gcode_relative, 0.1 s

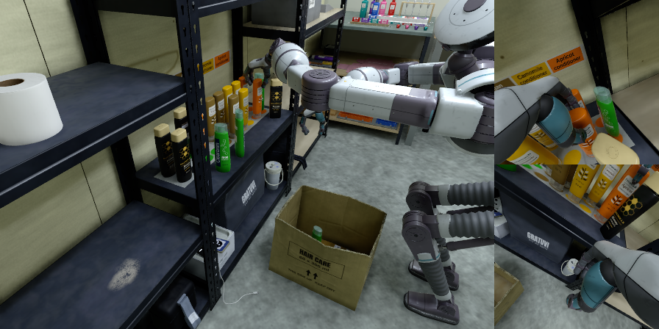R 716 -224 578, -15 0 -99, 99 -1 -15, 51, tips 21 22 153, 30 93 155, 6 94 155. L 1034 -223 784, 15 -21 -97, -99 1 -16, 47, tips 22 -24 153, 30 -91 155, 5 -91 154. Base. Camera 350 1212 1339, 38 -74 -55, -89 -46 0

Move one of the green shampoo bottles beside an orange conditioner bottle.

T1 G91 G1 X0.0 Y0.0 Z0.0 A0.0 B0.0 C0.0 S51.0
T2 G91 G1 X0.0 Y0.0 Z4.9 A0.0 B0.0 C0.0 S47.2
T2 M100 (thumb) 0.0 1.4 0.0
T2 M100 (index) 0.0 -1.1 0.0
T2 M100 (middle) 0.0 -1.3 0.0
